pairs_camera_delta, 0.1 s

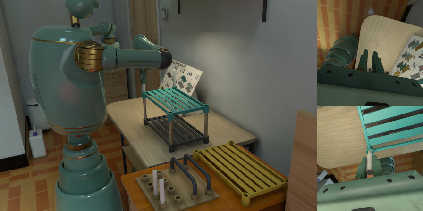R -85 -133 1646, 4 94 35, 38 31 -87, 15. L -297 -273 1901, 6 93 35, 92 -19 34, 14. Base. Camera 714, -5 -93 -35

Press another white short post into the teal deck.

R: position x=+0 y=+0 z=+0 grip=+23 | L: position x=+0 y=+0 z=+0 | base forward=+0 left=+0 turn_left=+0.0
